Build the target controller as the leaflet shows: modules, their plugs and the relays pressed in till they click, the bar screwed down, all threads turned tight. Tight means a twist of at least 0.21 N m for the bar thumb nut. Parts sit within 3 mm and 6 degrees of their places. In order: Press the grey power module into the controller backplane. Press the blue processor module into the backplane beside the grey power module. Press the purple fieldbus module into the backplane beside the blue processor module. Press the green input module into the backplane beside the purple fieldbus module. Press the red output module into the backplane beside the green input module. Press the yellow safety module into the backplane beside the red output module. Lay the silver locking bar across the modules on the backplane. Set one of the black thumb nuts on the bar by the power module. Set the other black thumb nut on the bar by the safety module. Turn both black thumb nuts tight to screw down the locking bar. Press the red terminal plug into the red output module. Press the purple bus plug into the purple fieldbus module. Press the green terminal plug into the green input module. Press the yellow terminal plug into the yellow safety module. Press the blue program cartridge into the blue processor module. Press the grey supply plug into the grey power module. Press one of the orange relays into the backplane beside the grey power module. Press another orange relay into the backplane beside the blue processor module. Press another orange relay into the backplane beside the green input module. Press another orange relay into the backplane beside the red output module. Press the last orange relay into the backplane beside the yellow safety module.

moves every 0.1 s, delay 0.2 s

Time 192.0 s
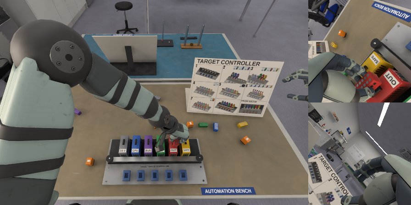C553 R604580323478577560474436572037t513514605i520564606m505564605r492534555e594515249 L521641306489599502401489494015t513475604i520448605m505447604r491464547e463531293 E500553

L497506501
L497503499500500499500
L495501498500500497500
L495501499501500492500
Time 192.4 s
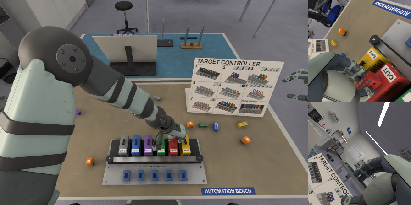C553 R604580323478577560474436572037t513514605i520564606m505564605r492534555e594515248 L520643306491600501401491493015t513475604i520449605m505447604r491464547e462534295 E500553

L496502499501500487500
L497503499500500490500
L498503499
hold
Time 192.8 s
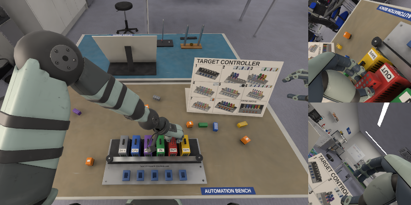C553 R604579323478577560474436572037t513514605i520564606m505564605r492534555e594515248 L520644306505600501400505493015t513475604i520448605m505447604r491464547e455538299 E500553

hold
L499501499
hold
L498502499t503476491i497513495m500509496
